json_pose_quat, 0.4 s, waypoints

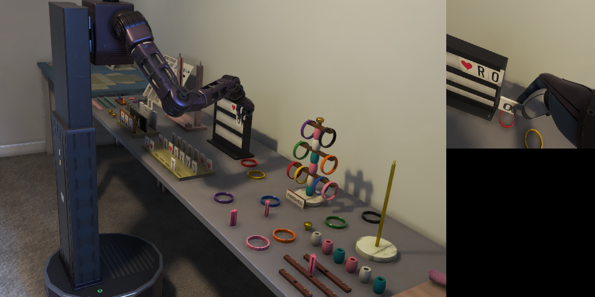R 523 -222 207, 6 37 -93, 99 -12 2, 0, tips 13 30 105, 14 42 105, 6 37 55, -8 35 49, -18 35 45. Base. Camera -499 -1739 738, 49 80 -35, 86 -51 6
{"arm": {"position": [0.523, -0.222, 0.207], "rotation": [0.118, -0.735, -0.651, -0.148], "gripper": 0.000, "thumb": [0.013, 0.030, 0.105], "index": [0.014, 0.042, 0.105], "middle": [0.006, 0.037, 0.055], "ring": [-0.008, 0.035, 0.049], "little": [-0.018, 0.035, 0.045]}, "base": [0.000, 0.000, 0.000]}

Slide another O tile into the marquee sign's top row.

{"arm": {"position": [0.576, -0.216, 0.217], "rotation": [0.114, -0.737, -0.649, -0.150], "thumb": [0.014, 0.040, 0.102], "index": [0.015, 0.036, 0.103], "little": [-0.017, 0.034, 0.045]}}
